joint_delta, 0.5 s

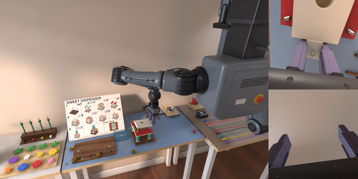R joints -10 6 1 138 -2 -20 -23, 513 -245 472, 95 6 30, 10 87 -49, 94. L joints 89 56 -119 124 -70 -15 69, 319 290 122, -7 6 -100, 100 7 -7, 27. Torso joints 508. Base. Camera -555 608 845, 88 -19 -44, -22 -98 -2

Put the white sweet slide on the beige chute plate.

L494499499492506495492490 B500500500
